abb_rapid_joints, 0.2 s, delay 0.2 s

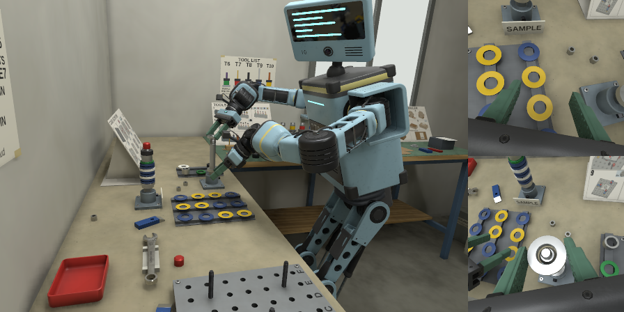R joints 112 31 -93 112 55 -62 -118, 546 -28 217, 62 35 -70, 49 -87 0, 48. L joints 91 42 -88 117 33 -69 -109, 543 127 105, 68 -17 -71, -24 -97 0, 66. Torso joints 472. Base. Camera 619 1209 463, -13 -96 -26, -99 12 4
T_ROB_R: MoveAbsJ [112.3,31.2,-93.2,112.0,54.6,-61.7,-118.1], vmax, fine, tool0;
T_ROB_R: g_MoveTo 48.4;
T_ROB_L: MoveAbsJ [90.9,41.7,-87.9,117.0,33.0,-68.6,-109.1], vmax, fine, tool0;
T_ROB_L: g_MoveTo 66.1;
Set_torso [471.6];
Set_base [0.0,0.0,0.0];

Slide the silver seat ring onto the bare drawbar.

T_ROB_R: MoveAbsJ [107.3,30.9,-95.4,111.5,47.6,-59.3,-115.8], vmax, fine, tool0;
T_ROB_R: g_MoveTo 35.2;
T_ROB_L: MoveAbsJ [83.6,39.5,-91.0,112.3,22.7,-64.6,-105.4], vmax, fine, tool0;
Set_base [0.2,0.0,0.0];
